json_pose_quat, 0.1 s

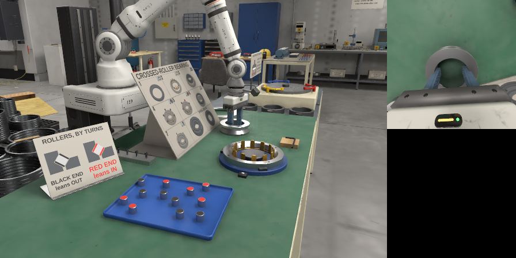R 499 202 27, 0 0 -100, -7 -100 0, 53. Base. Camera 1012 -834 389, -54 78 -31, 83 56 -1
{"arm": {"position": [0.499, 0.202, 0.027], "rotation": [0.000, -0.999, 0.037, 0.000], "gripper": 0.053}, "base": [0.000, 0.000, 0.000]}

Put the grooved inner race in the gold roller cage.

{"arm": {"position": [0.499, 0.201, 0.035], "rotation": [0.001, -0.999, 0.037, 0.000], "gripper": 0.064}}
